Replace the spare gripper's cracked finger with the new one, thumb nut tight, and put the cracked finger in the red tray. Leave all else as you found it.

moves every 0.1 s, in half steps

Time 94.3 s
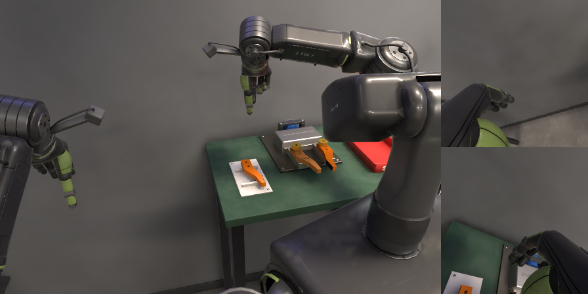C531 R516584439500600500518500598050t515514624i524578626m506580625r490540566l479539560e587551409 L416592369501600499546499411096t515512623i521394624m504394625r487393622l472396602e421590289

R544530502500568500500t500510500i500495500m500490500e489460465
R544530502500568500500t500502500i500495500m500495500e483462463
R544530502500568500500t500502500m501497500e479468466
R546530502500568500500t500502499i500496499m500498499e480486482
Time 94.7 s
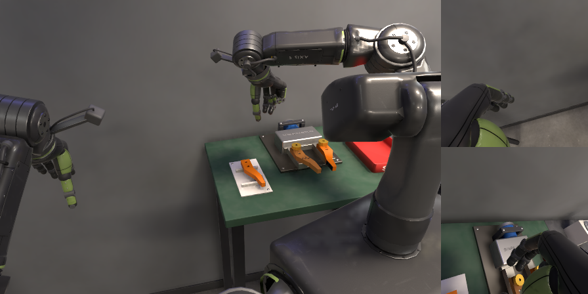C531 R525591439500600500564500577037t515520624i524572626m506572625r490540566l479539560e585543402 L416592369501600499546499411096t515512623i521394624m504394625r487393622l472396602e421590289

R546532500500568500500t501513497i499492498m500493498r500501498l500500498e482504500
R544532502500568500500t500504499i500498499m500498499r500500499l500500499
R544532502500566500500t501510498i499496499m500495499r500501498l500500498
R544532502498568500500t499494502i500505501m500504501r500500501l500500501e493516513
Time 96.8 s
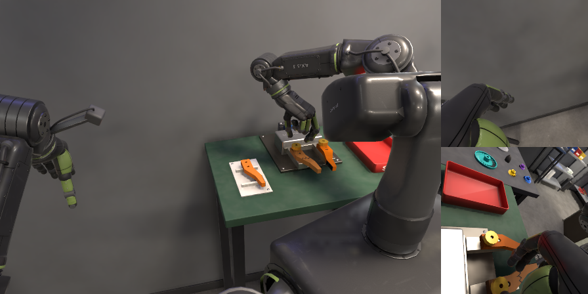C531 R551610440500600500587500451034t515522625i523571625m506572625r490540566l478539559e586549407 L416592369500600499546499411096t515512623i521394624m504394625r487393622l472396602e421590289

R498518500500522500500
R496526500498528500500
R498528500498528500500e502528520
R500524500500522500500e508526519
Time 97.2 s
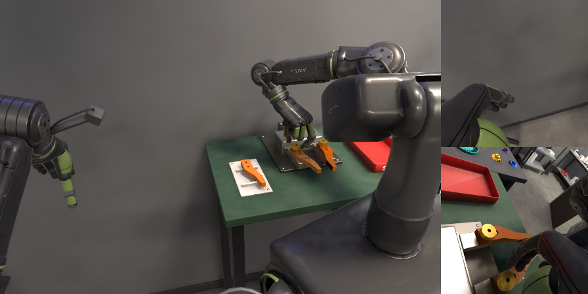C531 R550615440500600500577499436034t515522625i523571625m506572625r490540566l478539559e586554410 L416592369501600499546499411096t515512623i521394624m504394625r487393622l472396602e421590289

R502516500500514500500e507518513
Re505510508
R502500498
hold
hold
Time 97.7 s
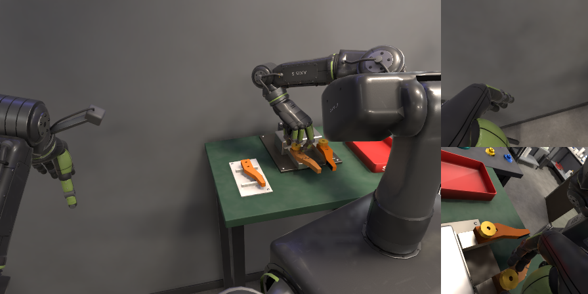C531 R550618440500600500573499431034t515522625i523571625m506572625r490540566l478539559e587556412 L416592369500600499546499411096t515512623i521394624m504394625r487393622l472396602e421590289

R502500500
R502502500
hold
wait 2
Rt500507500i500496500m500496500
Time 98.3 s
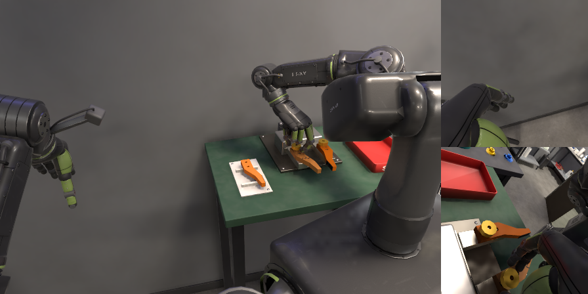C531 R550618440500600500573499431034t515522625i523571625m506572625r490540566l478539559e587556413 L416592369501600499546499411096t515512623i521394624m504394625r487393622l472396602e421590289

hold
R502498500500498502500i500496500m500496500
R502498500500496502500t500505500i500496500m500496500
R504498500502494500500t500500499i500496500m500496500
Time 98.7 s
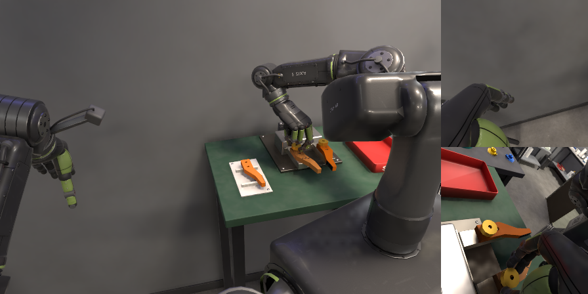C531 R549618440500600500574500432024t515528625i523568625m506567625r490540566l478539559e587556412 L416592369500600499546499411096t515512623i521394624m504394625r487393622l472396602e421590289

R504498498502490500500i500501500m500496500
R502498498500480500500t501506499i500498500m500499500
R502498500500466500500t501515496i500495498m500497498r500500498l501500498
R502500500500448500500t502523494i499490498m500493497r500500497
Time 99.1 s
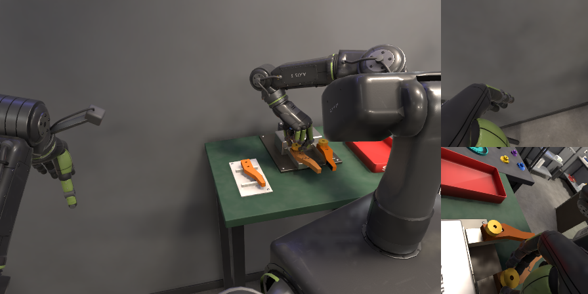C531 R549618440500600500583500445021t515530624i524566625m506566625r490540566l478539559e587555412 L416592369500600499546499411096t515512623i521394624m504394625r487393622l472396602e421590289

R504500498500428500500t501517495i499492498m500494497l501501497e507480487
R506498497500410500500r500500497
R506500497500402500500t501518494i499491497m500493497r500500497l501500498
R506500499500416500500t501520493i499490497m500492497l500500498
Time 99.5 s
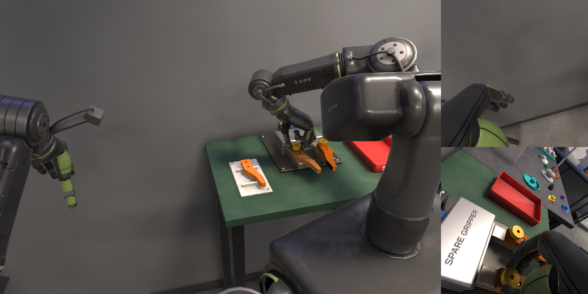C531 R549618440500600500600500506020t516531624i524566625m506565624r490540562l479540556e591551409 L416592369501600499546499411096t515512623i521394624m504394625r487393622l472396602e421590289

R506498499502440500500t501522492m500491497r500500497l500500498e527484490
R504498500502470500500i498490497l500500498
R504500500500490500500r500501497l500501498
Rl500501498
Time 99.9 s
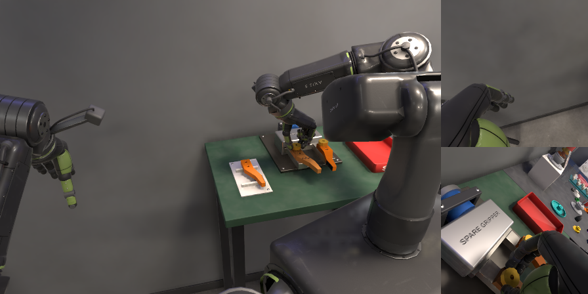C531 R549618440500600500594500534019t516531624i524565625m506565625r490540559l479540553e595549408 L416592369501600499546499411096t515512623i521394624m504394625r487393622l472396602e421590289

hold
Rt501517495i499492498m500494498
Rt500506498i500497499m500498499
Rt500499500i500501500m500501500r500500501l500500501
R504498502t500497500i500503500m500503500
Rt500496500i500505500m500505500
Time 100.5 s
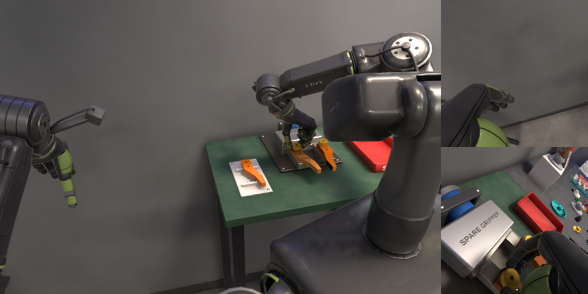C531 R549618440500600500594500534025t515527624i524567625m506567625r490541559l478541553e595549408 L416592369500600499546499411096t515512623i521394624m504394625r487393622l472396602e421590289

Rt500494500i500505500m500506500r500500502l501498502
Rt500494500i500503500m500503501r500500504l501498503
Rt500497500l500499502
Rr499500504l500500502
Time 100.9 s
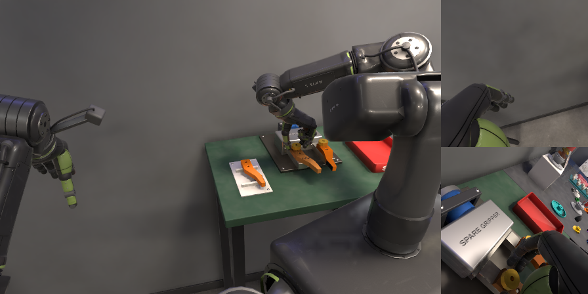C531 R550618440500600500594500534034t515522624i524571625m506571625r491541562l479539556e595549408 L416592369500600499546499411096t515512623i521394624m504394625r487393622l472396602e421590289

R500498502l500500502
R499496508
R498496518r500500502l500500502
R500498524
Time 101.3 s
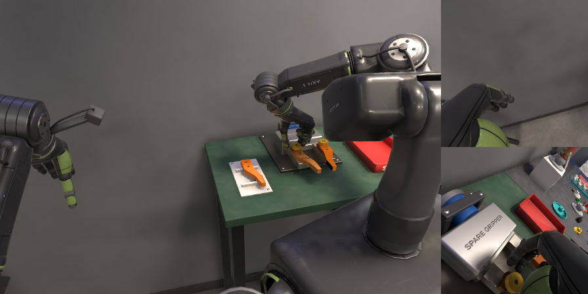C531 R549618442500600500594500534034t515522624i524571625m506571626r490541564l479539558e594550409 L416592369500600499546499411096t515512623i521394624m504394625r487393622l472396602e421590289

R514500525l500500502
R528498520
R523498490
R512498459
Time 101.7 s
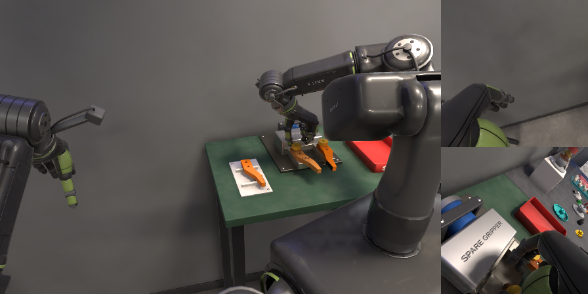C531 R552618445500600500594500534034t517522624i524571625m506571626r490541566l478539560e597550409 L416592369500600499546499411096t515512623i521394624m504394625r487393622l472396602e421590289

R517498448
R525498448t492502500
R496498458t491507499e491488489
R458498474t496505499
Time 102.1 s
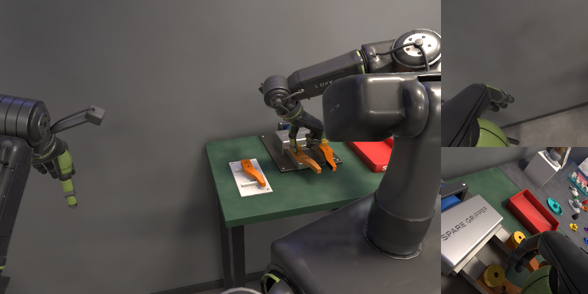C531 R552618434500600500594500534033t514523624i524571625m506571626r490541566l478539560e599548407 L417592369500600499546499411096t515512623i521394624m504394625r487393622l472396602e421590289

R454500506t500501500
R473500537
R481500552t502499500
R484500550i500492500
